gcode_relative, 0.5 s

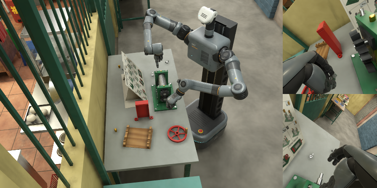R 363 -223 250, 6 11 -99, -68 -73 -12, 66, tips 17 6 124, 27 88 125, 6 88 125, -13 40 66. L 514 93 115, 1 -1 -100, -97 23 -1, 9, tips 17 -32 123, 24 -58 124, 6 -57 124, -13 -41 58. Base. Camera 1338 971 1547, -38 -57 -73, -78 62 -9

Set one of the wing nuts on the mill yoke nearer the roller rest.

T1 G91 G1 X-5.4 Y-46.2 Z9.3 A7.7 B-2.8 C-18.4 S71.5
T2 G91 G1 X-10.1 Y-62.2 Z91.2 A-0.1 B0.3 C19.0 S0.0
T2 M100 (thumb) 0.0 -3.1 -1.5
T2 M100 (index) 0.0 2.0 -1.3
T2 M100 (middle) 0.0 2.8 -1.3
T2 M100 (ring) -0.1 -0.9 -0.7
